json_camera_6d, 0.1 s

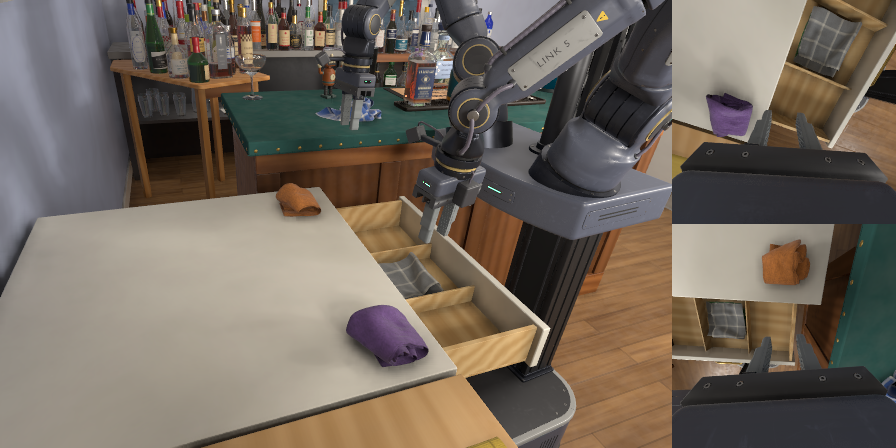R 33 -249 1066, -10 89 45, -47 -44 76, 35. L 169 12 747, -12 81 57, 81 -25 53, 35. Base. Camera 1301, 4 -87 -49
{"right": {"position": [0.033, -0.249, 1.066], "rotation": [-0.876, 0.133, -0.464, -0.471, -0.443, 0.763], "gripper": 0.035}, "left": {"position": [0.169, 0.012, 0.747], "rotation": [-0.575, -0.526, 0.626, 0.809, -0.253, 0.530], "gripper": 0.035}, "base": [0.000, 0.000, 0.000]}

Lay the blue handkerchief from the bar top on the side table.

{"right": {"position": [0.024, -0.268, 1.080], "rotation": [-0.938, 0.062, -0.340, -0.327, -0.476, 0.816], "gripper": 0.035}, "left": {"position": [0.168, 0.015, 0.739], "rotation": [-0.603, -0.517, 0.608, 0.788, -0.269, 0.554], "gripper": 0.035}, "base": [0.000, 0.000, 0.000]}
